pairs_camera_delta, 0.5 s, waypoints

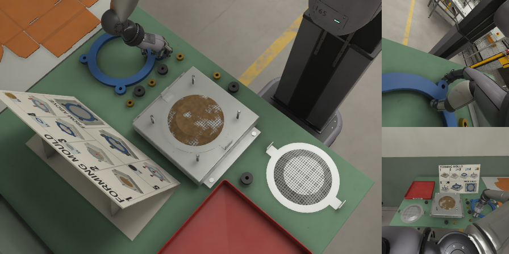R -109 -226 1163, -2 38 92, 100 -5 4, 47, tips 13 9 105, 21 69 105, 5 69 105, -8 36 47. Base. Camera 991, -3 -39 -92

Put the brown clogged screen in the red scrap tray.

position x=+0 y=-8 z=-45 rotation rx=+0.1 ry=+1.6 rz=+4.0 grip=+8 thumb thumb_x=-1 thumb_y=-3 thumb_z=-1 index index_x=-1 index_y=+5 index_z=+0 middle middle_x=+0 middle_y=+4 middle_z=+0 ring ring_x=+0 ring_y=-2 ring_z=+8 | base forward=+0 left=+0 turn_left=+0.0
